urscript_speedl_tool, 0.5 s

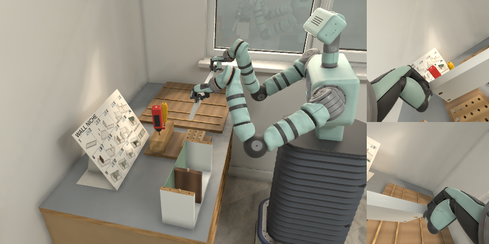R 141 615 1483, -27 96 -1, -67 -18 72, 0, tips 18 37 67, 14 43 105, 5 37 63. L 48 614 1168, -20 95 25, 97 23 -10, 0, tips 18 -37 67, 14 -43 105, 5 -37 63. Base. Camera 912, -1 52 85, 100 2 0

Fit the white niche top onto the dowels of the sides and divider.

speedl(in_tool([0.001, 0.000, 0.000, 0.00, 0.00, 0.00]), a=5) # right
rq_move(255) # right
set_thumb([0.000, 0.000, 0.000]) # right
set_index([0.000, 0.000, 0.000]) # right
set_middle([0.000, 0.000, 0.000]) # right
speedl(in_tool([-0.001, -0.001, 0.000, 0.00, 0.00, 0.00]), a=5) # left
rq_move(255) # left
set_thumb([0.000, 0.000, 0.000]) # left
set_index([-0.001, 0.003, -0.001]) # left
set_middle([0.000, 0.000, 0.000]) # left
set_base([-0.084, 0.282, -0.001])
